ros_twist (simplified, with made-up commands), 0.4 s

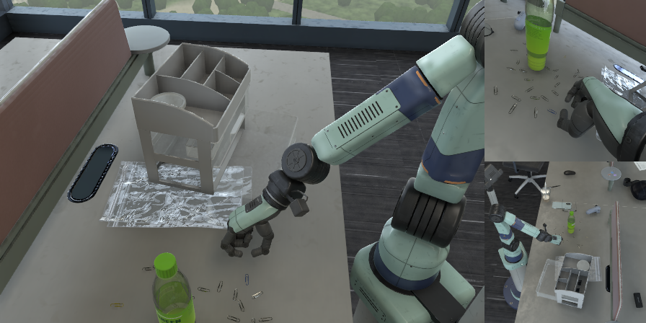R 129 367 57, -26 14 -96, 39 92 2, 7, tips 17 31 107, 18 63 108, 6 43 74, -10 40 66, -21 39 60. Camera -328 595 776, 68 -32 -66, -43 -90 0

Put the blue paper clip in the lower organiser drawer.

twist: {linear: {x: -0.012, y: 0.006, z: -0.045}, angular: {x: 0.00, y: 0.00, z: -0.09}}
gripper: {position: 0.007}
thumb: {thumb_x: 0.000, thumb_y: 0.000, thumb_z: 0.000}
index: {index_x: 0.000, index_y: 0.000, index_z: 0.000}
middle: {middle_x: 0.000, middle_y: 0.000, middle_z: 0.000}
ring: {ring_x: 0.000, ring_y: 0.000, ring_z: 0.000}
little: {little_x: 0.000, little_y: 0.000, little_z: 0.000}
